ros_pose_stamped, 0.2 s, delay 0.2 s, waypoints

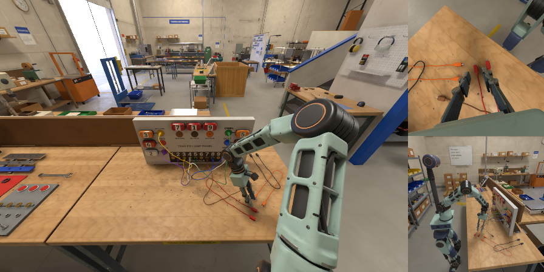R 398 -101 79, -27 -41 -87, -84 54 1, 34. Base. Head 0 34. Camera 9 134 728, 83 0 -56, 0 -100 0
pose: {position: {x: 0.3985, y: -0.1015, z: 0.0792}, orientation: {x: 0.464, y: -0.849, z: 0.116, w: 0.225}}
gripper: {position: 0.0340}
base: {forward: 0.0000, left: 0.0000, turn_left: 0.000}
head: {pan: 0.000, tilt: 0.595}

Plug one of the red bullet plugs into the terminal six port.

pose: {position: {x: 0.3951, y: -0.1039, z: 0.0706}, orientation: {x: 0.465, y: -0.849, z: 0.116, w: 0.221}}
base: {forward: -0.0004, left: -0.0001, turn_left: 0.000}
head: {pan: -0.010, tilt: 0.597}
